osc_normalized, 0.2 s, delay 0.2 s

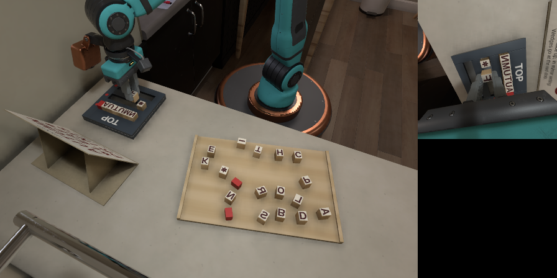R 520 -479 850, 0 0 -100, 96 -28 0, 21. Camera 1045 -190 1363, -61 -8 -79, -15 99 2

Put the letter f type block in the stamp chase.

[0.002, 0.000, -0.031, 0.000, 0.000, 0.000, 1.00]
